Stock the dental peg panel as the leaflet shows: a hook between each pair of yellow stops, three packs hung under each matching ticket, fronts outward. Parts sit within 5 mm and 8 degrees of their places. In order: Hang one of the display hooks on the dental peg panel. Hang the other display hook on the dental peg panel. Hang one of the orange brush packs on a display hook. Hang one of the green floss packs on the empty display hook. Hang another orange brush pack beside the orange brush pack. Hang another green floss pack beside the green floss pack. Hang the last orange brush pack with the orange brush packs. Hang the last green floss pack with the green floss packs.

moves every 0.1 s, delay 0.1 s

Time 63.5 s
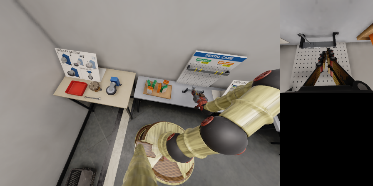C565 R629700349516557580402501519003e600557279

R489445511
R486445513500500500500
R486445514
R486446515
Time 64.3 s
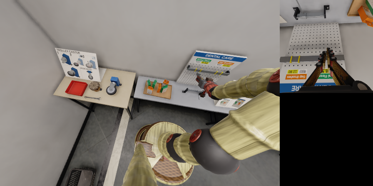C565 R621661361516559579402501520003e571532263

R501483513
R502491507
R501495502
hold
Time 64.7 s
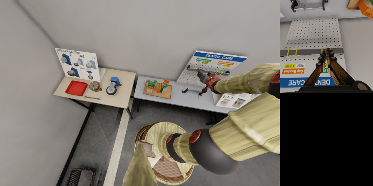C565 R621656365516559579402501519003e569531262

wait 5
R500498499
hold
hold
hold
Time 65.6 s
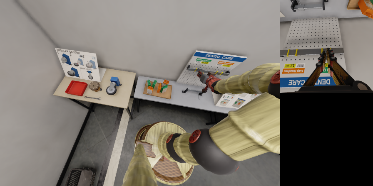C565 R621656365516559579402501519003e570531262

R500499500
R501499502
R502500504500499501500
R502500505
R501501505
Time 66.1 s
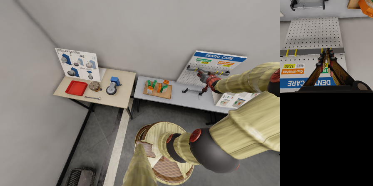C565 R622657367515559579402500518003e571532264

R500500504
R500499503
R500498503
hold
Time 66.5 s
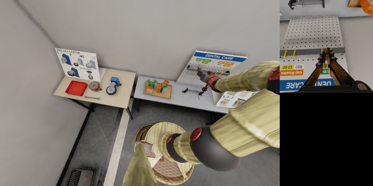C565 R622657368515559579402500518003e572532265

hold
hold
R499500501
R499502501
R499504501
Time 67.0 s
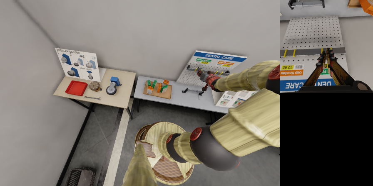C565 R622658369515559579402500518003e572533266

R499504501
R499504500
R499504500
R499504500
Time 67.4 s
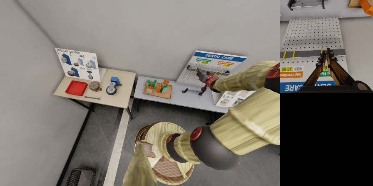C565 R622660369515559579402500518003e573534267

R499504500
R499504500
R500505500
R500504500
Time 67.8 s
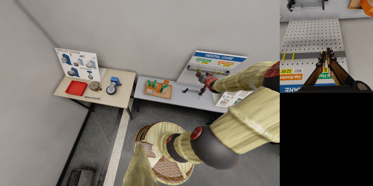C565 R622662369515559579402500518003e574535268

R500503500
R499501500
R499501500
hold
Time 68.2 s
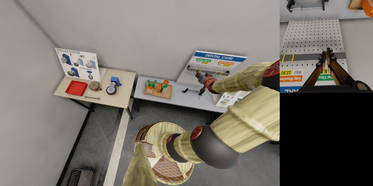C565 R622663369515559580402500518003e575535269

hold
R500498499500500500500
hold
hold
hold
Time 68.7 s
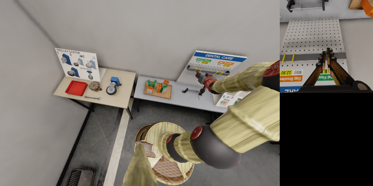C565 R622663368515559580402500518003e575535268

hold
hold
hold
hold
R499498499500500500528
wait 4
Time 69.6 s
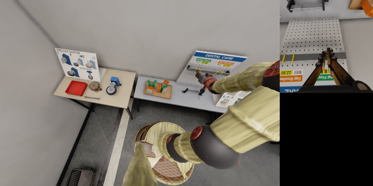C565 R622663368515559579402500518012e575535268

hold
hold
hold
R499499497
